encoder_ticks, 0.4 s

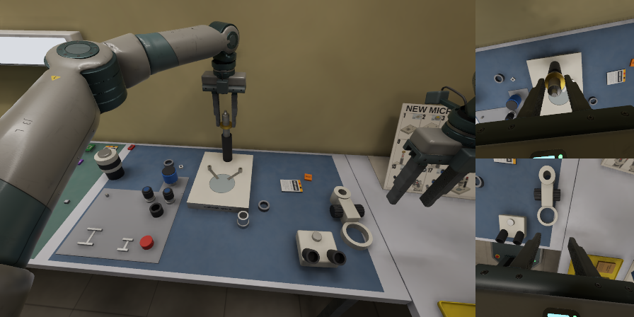R joints 123 65 -111 126 -74 89 -121, 461 -343 214, 0 0 -100, 0 -100 0, 60. L joints 102 13 -100 55 104 -91 40, 764 102 197, 0 0 -100, -2 -100 0, 43. Torso joints 601. Base. Camera 140 6 580, 75 7 -66, 9 -100 0
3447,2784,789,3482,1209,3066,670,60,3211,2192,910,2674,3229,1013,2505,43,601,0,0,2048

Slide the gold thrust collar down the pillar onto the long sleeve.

3448,2785,789,3482,1208,3066,670,60,3177,2199,909,2694,3206,1043,2517,33,601,0,0,2048
